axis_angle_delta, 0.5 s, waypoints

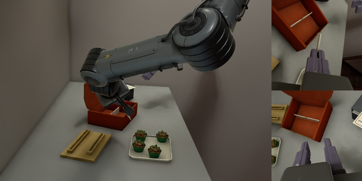R 382 -150 161, 46 55 -70, 50 -81 -31, 30. L 390 152 143, 8 -84 -54, -73 -41 54, 2. Base. Camera 71 1015 475, 28 -91 -30, -95 -31 6

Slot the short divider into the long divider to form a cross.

right position: -3.5 4.5 0.6; rotation: 0.90 0.41 -0.17 33.1
left position: -1.4 -7.0 1.7; rotation: -0.64 0.58 0.51 33.5; gripper: 0.0
base: 0.0 0.0 0.0
